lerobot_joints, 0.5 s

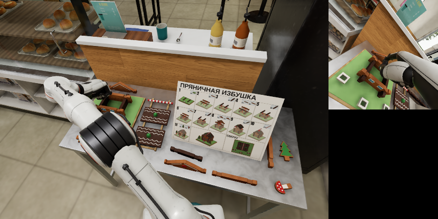R joints -44 45 66 -64 73 54, 678 414 116, 0 -18 -98, 97 -24 4, 0, tips 47 113 134, 41 157 172, 7 57 92, -14 53 85, -31 53 81. Torso joints 528. Base. Camera 60 41 837, 60 6 -80, -2 -100 -9
{"j1.pos": -44.2, "j2.pos": 44.7, "j3.pos": 66.2, "j4.pos": -64.1, "j5.pos": 72.7, "j6.pos": 54.0, "grip.pos": 0, "thumb_x.pos": 46.6, "thumb_y.pos": 113.3, "thumb_z.pos": 133.7, "index_x.pos": 41.0, "index_y.pos": 156.5, "index_z.pos": 171.9, "middle_x.pos": 7.4, "middle_y.pos": 56.6, "middle_z.pos": 91.9, "ring_x.pos": -14.0, "ring_y.pos": 52.8, "ring_z.pos": 84.8, "little_x.pos": -30.8, "little_y.pos": 52.7, "little_z.pos": 81.1, "t1.pos": 528.2, "forward.pos": 0.0, "left.pos": 0.0, "turn_left.pos": 0.0}

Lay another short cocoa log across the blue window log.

{"j1.pos": -39.3, "j2.pos": 38.5, "j3.pos": 73.8, "j4.pos": -59.5, "j5.pos": 67.9, "j6.pos": 52.1, "grip.pos": 0, "thumb_x.pos": 46.0, "thumb_y.pos": 111.1, "thumb_z.pos": 133.8, "index_x.pos": 40.8, "index_y.pos": 156.3, "index_z.pos": 172.0, "middle_x.pos": 7.5, "middle_y.pos": 57.3, "middle_z.pos": 90.9, "ring_x.pos": -14.0, "ring_y.pos": 53.8, "ring_z.pos": 83.7, "little_x.pos": -30.7, "little_y.pos": 53.5, "little_z.pos": 77.4, "t1.pos": 528.2, "forward.pos": 0.1, "left.pos": -0.1, "turn_left.pos": 0.0}
